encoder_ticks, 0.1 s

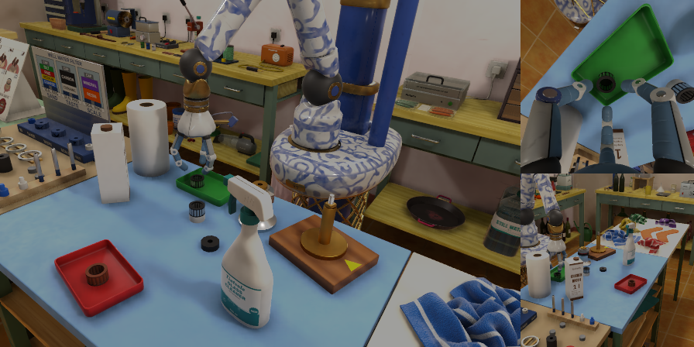R joints 23 19 -6 124 4 37 -50, 389 -168 64, 1 0 -100, 94 33 1, 48, tips 0 -33 146, 28 16 146, -28 16 146. Torso joints 440. Base. Camera 1020 428 502, -75 -48 -47, -56 82 6
2304,2263,1985,3457,2088,2472,1480,48,0,-33,146,28,16,146,-28,16,146,440,0,0,2048

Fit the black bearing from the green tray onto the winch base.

2307,2271,1986,3458,2090,2462,1476,48,0,-32,146,28,16,146,-28,16,146,440,0,0,2048
